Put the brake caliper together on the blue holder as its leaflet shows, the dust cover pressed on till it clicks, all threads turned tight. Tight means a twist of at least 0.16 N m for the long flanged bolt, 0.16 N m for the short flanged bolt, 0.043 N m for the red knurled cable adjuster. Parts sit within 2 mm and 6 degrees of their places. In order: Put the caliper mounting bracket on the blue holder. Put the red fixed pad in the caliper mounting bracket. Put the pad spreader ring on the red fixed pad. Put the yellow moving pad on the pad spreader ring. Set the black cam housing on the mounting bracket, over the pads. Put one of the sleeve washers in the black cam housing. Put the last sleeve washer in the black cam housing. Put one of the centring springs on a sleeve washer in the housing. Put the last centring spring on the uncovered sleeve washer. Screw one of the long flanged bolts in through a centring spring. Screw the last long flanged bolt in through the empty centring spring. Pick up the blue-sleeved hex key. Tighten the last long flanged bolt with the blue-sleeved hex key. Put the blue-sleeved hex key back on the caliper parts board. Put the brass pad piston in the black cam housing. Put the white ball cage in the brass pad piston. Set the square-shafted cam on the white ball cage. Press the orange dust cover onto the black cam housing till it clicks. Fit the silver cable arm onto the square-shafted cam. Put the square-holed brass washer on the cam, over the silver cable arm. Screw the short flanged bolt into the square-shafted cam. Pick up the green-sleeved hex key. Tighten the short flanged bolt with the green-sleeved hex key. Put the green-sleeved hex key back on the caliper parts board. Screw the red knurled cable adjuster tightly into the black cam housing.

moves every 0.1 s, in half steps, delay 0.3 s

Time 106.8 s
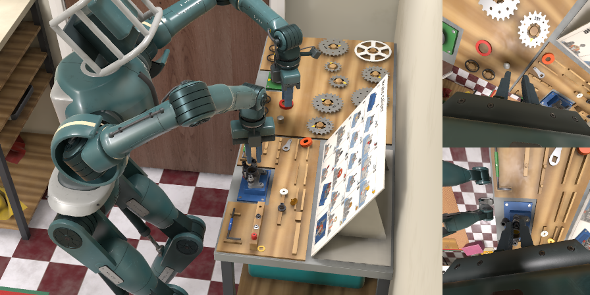C542 R502840618501600499600500507019e470745563 L528831668499600499515499401024e485772730

R500498500500414500500
R502500498500396500500
R500502500500392500500
R500500500500392500500
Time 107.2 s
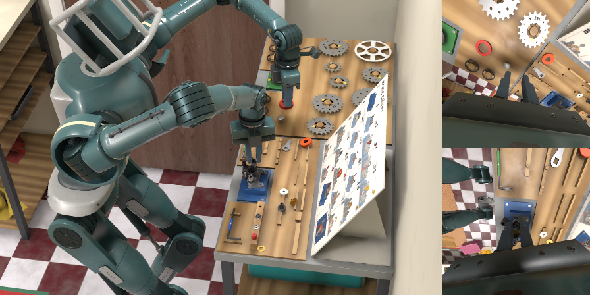C542 R501839618500600499598500521015e470746562 L528831668499600499515499401024e485772730

R500500500500392500500e507520484
R500500500500392500500
R500500500500392500500
R500502500500392500500
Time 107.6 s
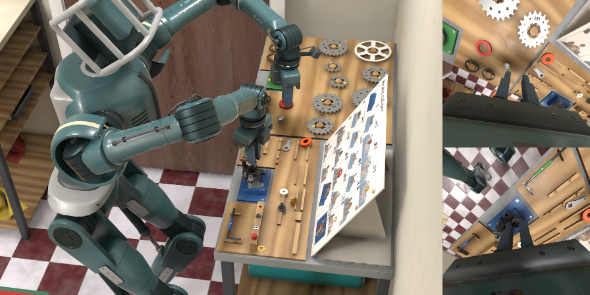C542 R502839618500600500553500585015e473753556 L528831668499600499515499401024e485772730

R500502500500392498500
R500500500500392498500
R500500500500392500500
R500500500500392502500
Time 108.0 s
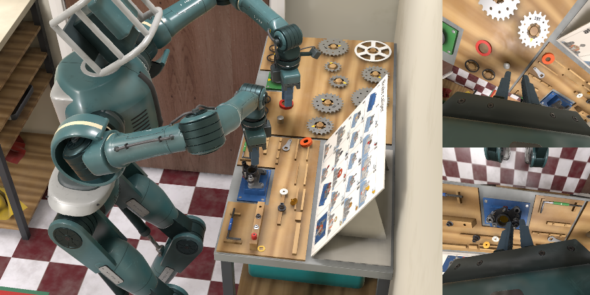C542 R502839618500600500473500596015e475758553 L528831668499600499515499401024e485772730

R500500500500392500500e503514493
R500502500500392500500
R500500502500392500500
R500500500500392500500
